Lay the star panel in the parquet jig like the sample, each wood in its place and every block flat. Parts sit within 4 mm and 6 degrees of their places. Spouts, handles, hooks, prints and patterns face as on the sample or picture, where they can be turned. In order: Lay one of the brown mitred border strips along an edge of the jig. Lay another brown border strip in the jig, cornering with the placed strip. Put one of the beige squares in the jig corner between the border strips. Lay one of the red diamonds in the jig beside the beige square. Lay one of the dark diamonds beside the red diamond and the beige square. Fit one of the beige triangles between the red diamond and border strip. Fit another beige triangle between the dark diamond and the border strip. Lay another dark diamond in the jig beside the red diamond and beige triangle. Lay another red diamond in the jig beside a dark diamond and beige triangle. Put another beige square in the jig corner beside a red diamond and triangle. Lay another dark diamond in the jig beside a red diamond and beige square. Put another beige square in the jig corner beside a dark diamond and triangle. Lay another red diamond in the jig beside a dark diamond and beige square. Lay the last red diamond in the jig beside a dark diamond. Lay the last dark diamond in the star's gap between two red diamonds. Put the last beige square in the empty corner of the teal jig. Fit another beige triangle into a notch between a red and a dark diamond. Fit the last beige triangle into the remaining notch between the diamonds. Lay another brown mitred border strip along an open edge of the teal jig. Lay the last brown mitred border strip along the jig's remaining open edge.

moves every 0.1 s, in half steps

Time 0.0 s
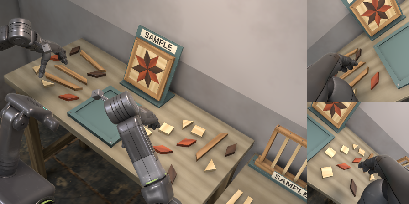C542 R505702442500600500560500580096t515488623i521606624m504606625r487607622l472604602e524700368 L425706523500600500440500420096t515512623i521394624m504394625r487393622l472396602e344698513

R498498499 L498498499
R498500499 L498500499
Re501496496 Le497496500
R500502500e501490490 L500502500e493490499
Re500482484 Le488480495
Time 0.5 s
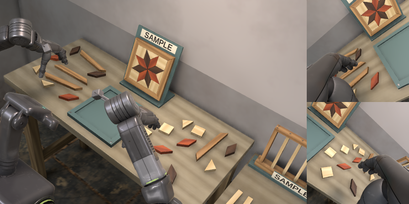C542 R505702442500600500560500580096t515488623i521606624m504606625r487607622l472604602e524699367 L426706523500600500440500420096t515512623i521394624m504394625r487393622l472396602e343697513

Re500480482 Le485478496
Re497476479 Le485474493
Re497474479 Le485472493
Re497472479 Le484470491
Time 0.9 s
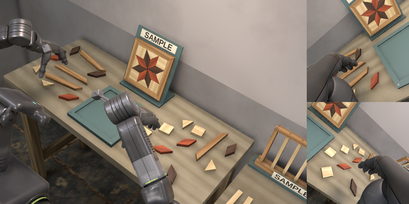C542 R505703442500600500560500580096t515488623i521606624m504606625r487607622l472604602e523694363 L426706523500600500440500420096t515512623i521394624m504394625r487393622l472396602e340692511

R498498499e495470478 L498498499e484468491
Re497472479 Le485470493
R498498499e497468479 Le486468491
Re494466479 L498498499e486464491
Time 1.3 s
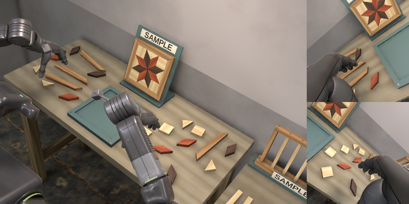C542 R505702442500600500560500580096t515488623i521606624m504606625r487607622l472604602e523688359 L426706523500600500440500420096t515512623i521394624m504394625r487393622l472396602e337686509

R500498497e495468481 L498498499e488468490
Re496476486 L498498499e492476494
R498496499 L498496499e495484496
Le497490497
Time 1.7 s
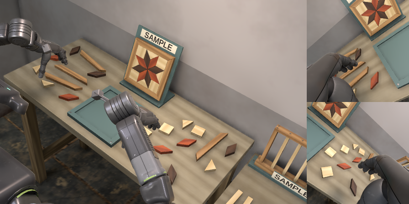C542 R505703442500600500560500580096t515488623i521606624m504606625r487607622l472604602e522683355 L425706523500600500440500420096t515512623i521394624m504394625r487393622l472396602e335680508

hold
hold
hold
B502501500
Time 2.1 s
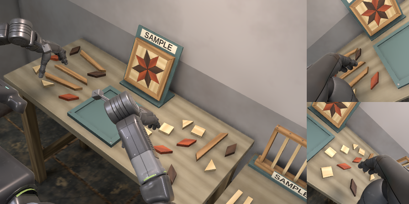C542 R505702442500600500560500580096t515488623i521606624m504606625r487607622l472604602e522682355 L425706523500600500440500420096t515512623i521394624m504394625r487393622l472396602e334680508

B510506498
B522513496
B535521493
B545527492
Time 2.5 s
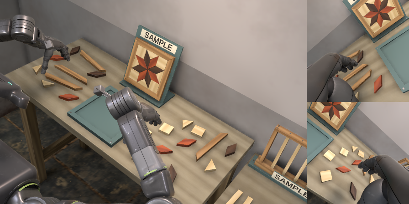C542 R507702448500600501561500579096t515488623i521606624m504606625r487607622l472604602e522682363 L428705530500600501439500421096t515512623i521394624m504394625r487393622l472396602e337680517

B552531490
B554532490
B552531490
B546527491
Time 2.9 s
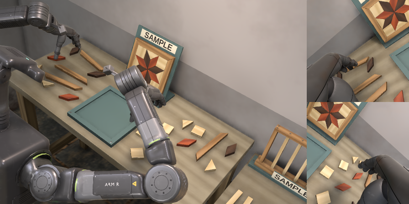C542 R511703473500600500563501578096t515488623i521606624m504606625r487607622l472604602e524682384 L435706556500600499437499422096t515512623i521394624m504394625r487393622l472396602e343680544

B537522493
B526515495
B513508498
hold
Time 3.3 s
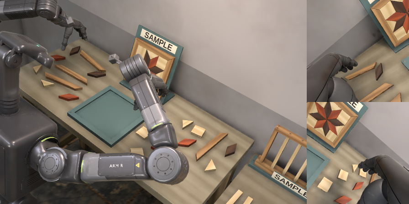C542 R514702484500600500564501577096t515488623i521606624m504606625r487607622l472604602e525682395 L439706569500600499436500423096t515512623i521394624m504394625r487393622l472396602e347680558

R499498492
hold
hold
hold
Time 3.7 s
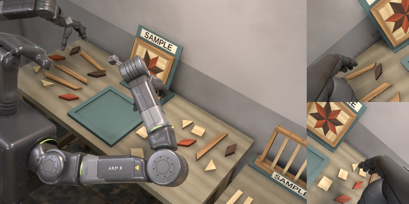C542 R514702482500600500564500577096t515488623i521606624m504606625r487607622l472604602e525682395 L438705567500600500436500423096t515512623i521394624m504394625r487393622l472396602e347680558

hold
hold
hold
hold
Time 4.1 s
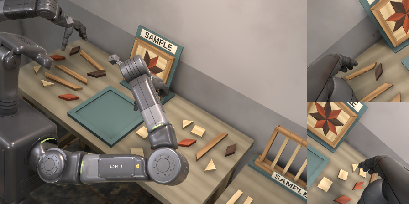C542 R514702483500600500564500577096t515488623i521606624m504606625r487607622l472604602e526682395 L438706568500600500436500423096t515512623i521394624m504394625r487393622l472396602e347680558

hold
hold
Li499500500m500504500
Li498500500m500524497r500516501l500505502
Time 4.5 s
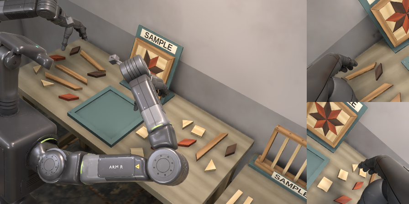C542 R514702483500600500564500577096t515488623i521606624m504606625r487607622l472604602e526682395 L439706568500600500436500423096t515512623i521394624m504397625r487394622l472396602e347680558

Li496500500m501550480r500543492l502529507
Li495500500m502554456r502561465l506557491
Lm502532457r503546448l507557463
Lm501511475l504531455
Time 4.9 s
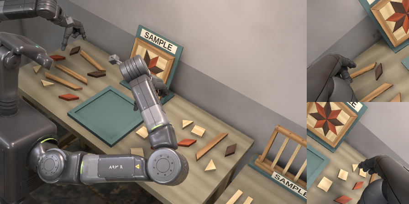C542 R514702483500600500564500577096t515488623i521606624m504606625r487607622l472604602e526682395 L439706568500600500436500423072t515512623i515396624m506455581r490460579l479461581e347680558

Ll500507469
Lm500501495l500500490
Lr500499496l501499495
Ri499500500m500496500
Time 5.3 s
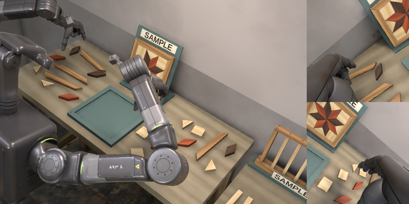C542 R514702483500600500564500577096t515488623i521606624m504606625r487607622l472604602e526682395 L439706568500600500436500423071t515512623i515396624m506456574r490460568l479461561e347680558

Ri497500500m500476497r500484501l500495502 Lr500500498l500500498
Ri496500500m501450480r500456492l502471507 Lr500500499
Ri495500500m502446456r502439465l506443491
Rm502468457r503454448l507443463
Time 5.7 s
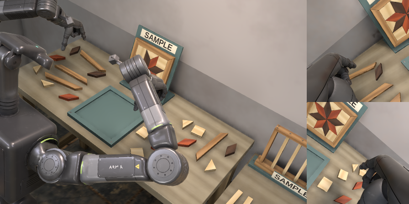C542 R514702483500600500564500577074t515488623i516605624m505548592r489548599l476556602e526682395 L439706568500600500436500423071t515512623i515396624m506456574r490460566l478462560e347680558

Rm501489475l504469455 Ll500499500
Rl500493469
Rm500499495l500500490
Rr500501496l501501495
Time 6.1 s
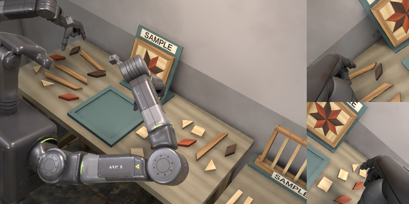C542 R514702483500600500564500577072t515488623i515605624m506544576r490539570l478538562e526682395 L439706568500600500436500423071t515512623i515396624m506456574r490460566l478461560e347680558

Rr500501496
Rr500500498l501500498
Rr500500499
hold
hold
Rl500501500
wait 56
R500500500t500503501i500492502 L499500502t500497501i500503501
R507514504500498500500t500508502i500486502 L501512511500502500500t500492501i500508501
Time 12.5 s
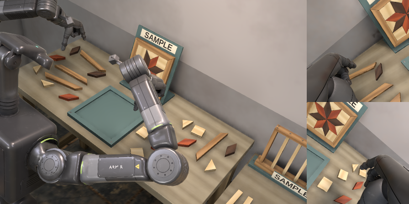C542 R514702483500600500564500577070t515488623i515603624m506544574r490540566l479539559e526682395 L439706568500600500436500423070t515512623i515397625m506456574r490460566l478461560e347680558

R517530511500496500500t500511501i500484497 L505528525t500489501i500512501
R530552520502494501500t500512500i500488493 L511548543498504499500t500488500
R541566526502494501500t500509498i500491488 L515562557498506499500t500490497i500505498
R548578530502492501500t500509493i500496493 L516574565498508499500t500489491i500507490
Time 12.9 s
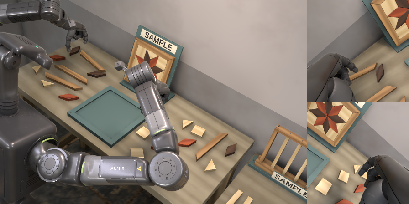C542 R519712487499600500562501579046t515503624i515584618m506544574r490540566l479539559e527687395 L441714576500600499434499425049t515497624i515410626m506456574r490460566l478461560e347685560

R548580530502492501500t500511486i500497492 L516576568500506497500t500488483i500511483
R548582530503492500500t500511493i500497500 L517578569500506497500t501491486i501510484
R548582530503492500500t500515499i502486494m500500498r500500498l500500498 L517576569500506497500t500490491i501509491
R548584533503492500500t499499498i500500498m500499500r500501500l500499500 L517578569501508498500t500494498i500499500
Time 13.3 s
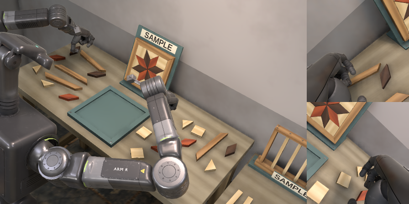C542 R529728493498600501557500582028t516517615i516576612m506544574r490540566l479539559e529695396 L444730589501600498430499428028t516483607i516424608m506456574r490460566l478461560e349693562

R550582531502492501500t500500498i500501500 L516578568501508498500t500492498i501507498m500500499r500500499l501500499
R547580531502492501500t500495493i499506499m500500501r500500501l500500501 L516578568500508497500t500500499i500503499m500501500r499500500l501500500
R544574529502492501500t500497496i500503500 L516572568500506497500t501499500m500500501r500501500
R535562524503494500500 L515562563500506497500t501499500i500502500m500500501
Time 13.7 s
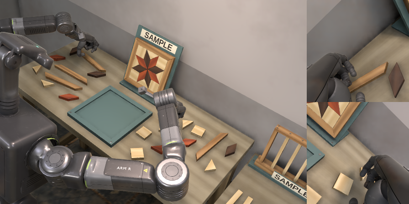C542 R539744500497600501552501585031t515515610i515579610m506543574r490540566l479539559e531701399 L448745603502600497426499432021t516479606i517428607m506457574r490460566l479461559e354701564

R528544516503496500500 L513550553
R515522507 L511542540501504498500i500503499r500499500
R504506501500498500500 L507538529t501489497i502511496m500500497r500499498l500500498
L503524515t500499500i500500501m500500499r500499500l500501500
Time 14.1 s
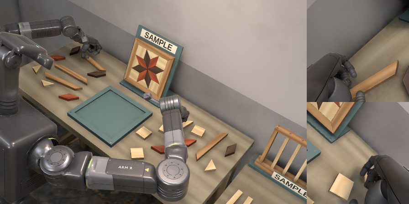C542 R543751502497600502551500586033t515514609i516580611m506544574r490540566l479539559e531703400 L451755612502600497425500434014t517474606i518433606m506456574r490460566l479461559e359706565

Lm500500501l500500501
Lr500500501l500500501
Lm500500501
hold
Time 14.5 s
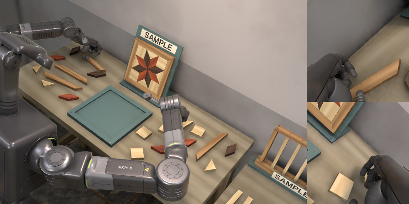C542 R543751502497600502550500586033t515514609i516580611m506544574r490540566l479539559e531703400 L451756613502600498425500434017t517475606i517430608m506457574r490459566l479461560e359706565

L497500497
L494504495
L492506494
L492506494500502500500
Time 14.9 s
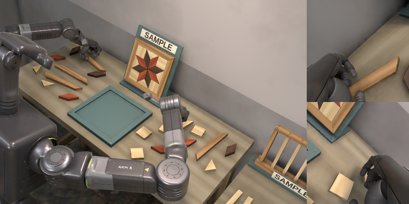C542 R543751502497600502550500586033t515514609i516580611m506544574r490540566l479539559e531703401 L450757612502600498425500434017t517475606i517430608m506457574r490459566l479461560e358707565

L492506494
L491508492
L491508492
L492506494
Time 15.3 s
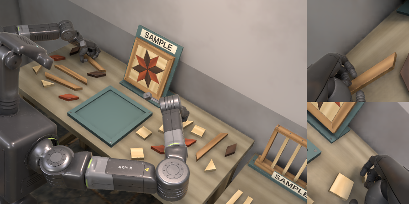C542 R543751502497600502550500586033t515514609i516580611m506544574r490540566l479539559e531703401 L448759611502600498424500435017t517475606i517430608m506457574r490459566l479461560e356707565

L495504496
L497504497
hold
L498502499
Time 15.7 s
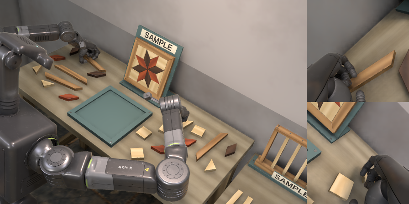C542 R543751502497600502550500586033t515514609i516580611m506544574r490540566l479539559e531703401 L448760611502600498424500435017t517475606i517430608m506457574r490459566l479461560e356708565

L498502499
L498504499
L500504497
L498498499
hold
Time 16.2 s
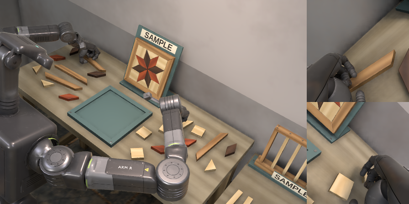C542 R543750502497600502550500586033t515514609i516580611m506544574r490540566l479539559e531703401 L448761611502600498424500435017t517475606i517430608m506457574r490459566l479461560e356708565

hold
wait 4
L505496504
L514496512498498499500
L518500513
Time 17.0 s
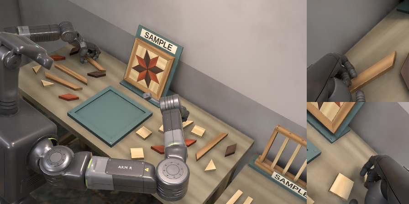C542 R543750502497600502550500586033t515514609i516580611m506544574r490540566l479539559e531703401 L449761612503600497424500435017t517475606i517430608m506457574r490459566l479461560e357708565

L510508506
L502508501
hold
hold
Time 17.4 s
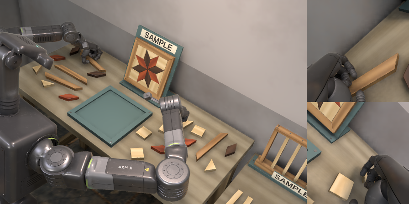C542 R543750502497600502550500586033t515514609i516580611m506544574r490540566l479539559e531703401 L451762613503600497425500434017t517475606i517430608m506457574r490459566l479461560e359709566

hold
Li500501499
Lt501494500i501506500
Lt500491500i501508500
Lt500498499i500502499m500500499r500500499
Lt500497499i500503498m500500497r500500497l500500498
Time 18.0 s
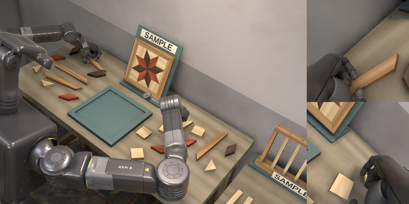C542 R543750502497600502550500586033t515514609i516580611m506544574r490540566l479539559e531703401 L451762613503600497425500434010t517471606i518435608m506457574r490459566l479461560e359709566

Lt501494497i501506496l501500497
Lt501495498i501505498m500500497r500500497
Lt501493498i501507498m500500497r500500497l501499497
Lm500500497
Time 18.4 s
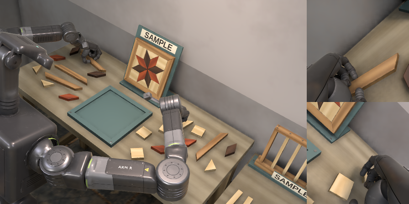C542 R543751502497600502550500586033t515514609i516580611m506544574r490540566l479539559e531703401 L451762613503600497425500434009t518470606i518435607m506456570r490460562l479461556e359709566

L498490499m500500497r500500497l500500498
L498476499502500501500t500492497i501508497m500500497r500500497l500500498
L500460500
L500448497m500500497r500499497l500499498
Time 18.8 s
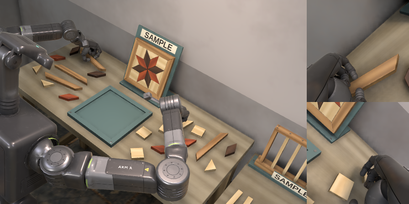C542 R543751502497600502550500586033t515514609i516580611m506544574r490540566l479539559e531703401 L451759613502600498425500434009t517470607i518436608m506456566r491460559l479460553e359708566

L502452488
L506460477
L511474462t501491496m500499498r499499499l500499499
L515480448500498500500
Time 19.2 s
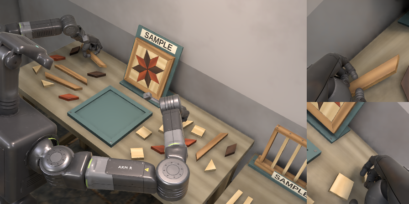C542 R543750502497600502550500586033t515514609i516580611m506544574r490540566l479539559e531703401 L452751610502600498425500434009t517470607i518436608m506456564r490459557l478459552e359705565

L521488434500496500500
L528492427500496500500
L533496423499496502500
L537496422500496500500
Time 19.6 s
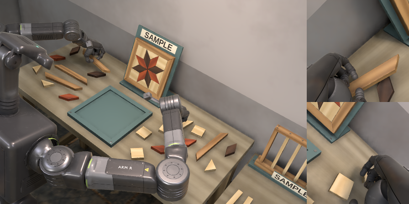C542 R543750502497600502550500586033t515514609i516580611m506544574r490540566l479539559e531703401 L457750596502600498426500432010t517470607i518436608m506455563r490458556l478458551e360704565

L543498418500496500500
L547498416500494500500
L555498413
L561498408500494500500
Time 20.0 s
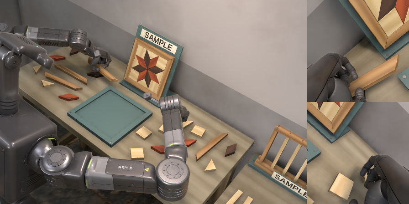C542 R543751502497600502550500586033t515514609i516580611m506544574r490540566l479539559e531703401 L466750580502600498429500430010t517470607i518436608m506455563r490458556l478458551e368703565

L566498406500494500500
L568498406500494500500
L570498407500494500500
L570498407498494499500
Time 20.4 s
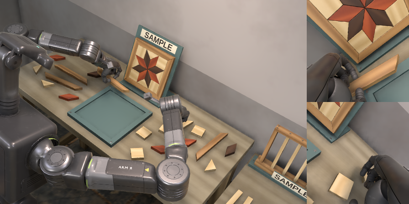C542 R543751502497600502550500586033t515514609i516580611m506544574r490540566l479539559e531703401 L480750562502600498432500427010t517470607i518436608m506455563r490458556l478458551e384702563

L568500406498494499500
L564502408500494500500
L554508420500494500500
L539512438
